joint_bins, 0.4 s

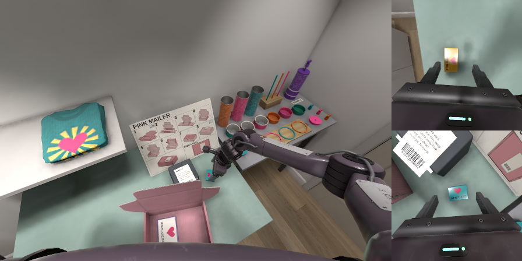R joints 53 29 -86 74 -52 -15 43, 483 -69 89, 6 28 -96, 98 -18 1, 86. L joints -46 90 -76 96 49 -8 105, -9 534 101, 28 8 -96, 33 -94 2, 71. Torso joints 931. Base. Camera 130 5 835, 62 1 -78, 2 -100 0

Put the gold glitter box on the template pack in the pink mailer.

133 119 122 113 122 139 107 199 131 117 131 110 118 133 133 166 128 128 128 128
